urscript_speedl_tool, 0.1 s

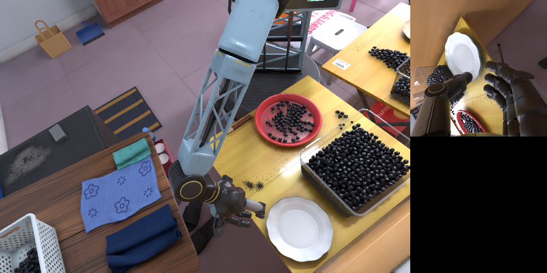R 2 793 200, 55 83 -12, -81 56 18, 26, tips 0 -26 176, 30 23 178, 0 24 178, -30 24 178. Camera 896, -15 84 52, 98 18 0

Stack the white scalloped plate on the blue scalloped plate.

speedl(in_tool([-0.002, -0.063, -0.195, 0.11, -0.04, -0.05]), a=5)
rq_move(211)
set_thumb([0.000, 0.000, 0.000])
set_index([0.000, 0.000, 0.000])
set_middle([0.000, 0.000, 0.000])
set_ring([0.000, 0.000, 0.000])
